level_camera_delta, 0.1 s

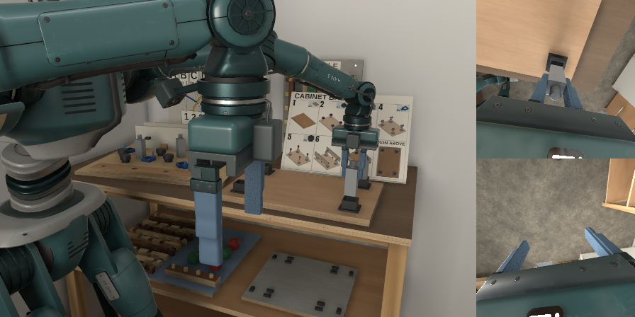R -4 189 393, 0 100 0, 36 0 93, 110. L 297 342 1013, -1 100 0, 91 1 -42, 29. Base. Camera 462, 0 29 96, 100 0 0

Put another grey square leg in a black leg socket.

R500500500 L502510504500501499491 B500500500
